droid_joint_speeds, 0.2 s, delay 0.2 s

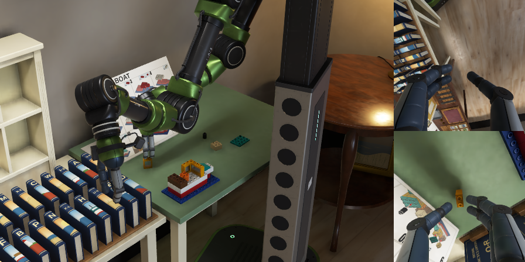R joints -60 24 53 -36 -95 -64, 378 169 808, 0 -1 -100, -60 80 0, 26, tips 0 -22 146, 12 21 146, -12 21 147. L joints 80 31 97 -35 -102 -136, 114 782 1128, 0 0 -100, -77 64 0, 28, tips 0 23 145, 12 -22 147, -12 -21 146. Torso joints 731. Base. Camera -534 1718 1967, 36 -78 -51, -91 -42 1

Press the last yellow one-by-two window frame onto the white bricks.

[-0.01, 0.03, -0.19, -0.01, 0.22, 0.06, 0.80, 0.000, 0.000, 0.000, 0.000, 0.000, 0.000, 0.000, 0.000, 0.000, 0.00, 0.00, 0.00, 0.00, 0.00, 0.00, 0.78, 0.000, 0.000, 0.000, 0.000, 0.000, 0.000, 0.000, 0.000, 0.000, 0.000, 0.000, 0.000, 0.00]
